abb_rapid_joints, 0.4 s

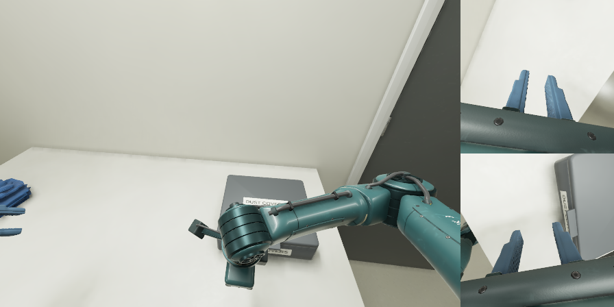R joints 67 30 -86 131 53 -104 25, 342 -88 1000, 30 -9 -95, 90 -32 31, 42. L joints -3 72 19 125 90 -72 -67, 419 316 1144, 51 -42 -75, -83 0 -56, 24. Torso joints 503. Base. Head -11 34. Camera 116 -18 1449, 81 -16 -57, -20 -98 0
T_ROB_R: MoveAbsJ [67.0,30.4,-86.3,130.6,52.9,-103.7,24.8], vmax, fine, tool0;
T_ROB_R: g_MoveTo 42.2;
T_ROB_L: MoveAbsJ [-3.3,71.6,19.2,125.2,89.5,-72.4,-67.0], vmax, fine, tool0;
T_ROB_L: g_MoveTo 23.7;
Set_torso [503.0];
Set_base [0.0,0.0,0.0];
Set_head [-11.5,34.5];

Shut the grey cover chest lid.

Stop;
